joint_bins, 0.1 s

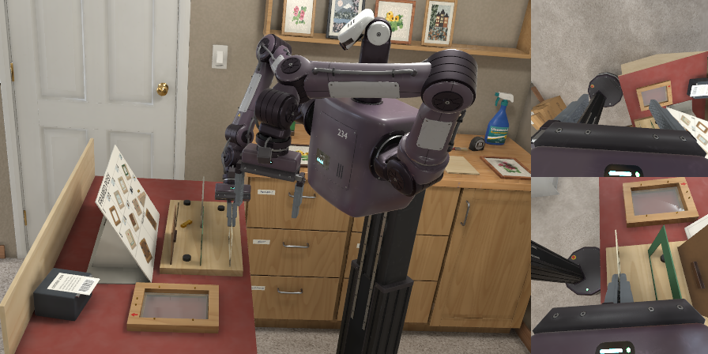R joints 23 113 -86 127 -9 18 33, 233 -335 121, 23 52 -82, 91 -41 0, 1. L joints 160 30 -136 111 -70 52 -160, 423 181 469, 0 0 -100, 70 -71 0, 110. Torso joints 873. Base. Camera 985 1108 1020, -47 -78 -41, -88 47 9

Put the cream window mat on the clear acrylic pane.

128 130 129 129 128 128 128 1 128 128 128 128 128 128 128 255 128 128 128 128
